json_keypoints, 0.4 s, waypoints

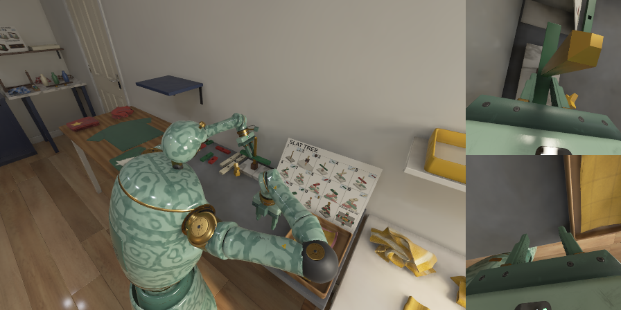R 393 -247 102, 0 0 -100, 21 -98 0, 59. L 657 138 119, 11 -49 -87, -98 -22 0, 27. Base. Camera -44 -625 789, 50 67 -55, 80 -60 -1
{"right": {"points": [393.2, -247.6, 221.7, 384.5, -208.4, 101.8, 401.2, -285.9, 101.5]}, "left": {"points": [644.1, 196.3, 222.7, 633.8, 132.7, 118.7, 680.1, 143.1, 118.6]}, "base": [0.0, 0.0, 0.000]}

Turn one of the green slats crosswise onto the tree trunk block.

{"right": {"points": [393.0, -247.4, 221.8, 384.3, -208.3, 101.9, 401.0, -285.8, 101.6]}, "left": {"points": [643.6, 196.5, 194.0, 635.5, 133.3, 90.1, 677.3, 142.7, 89.9]}}
